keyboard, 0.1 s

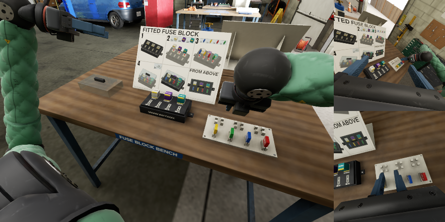R 211 290 368, 20 82 54, 94 0 -35, 26. L -192 103 496, 94 28 19, 27 -28 -92, 110. Camera 409, 0 63 77, 100 0 0

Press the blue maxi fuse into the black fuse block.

R> d15 f7 s12
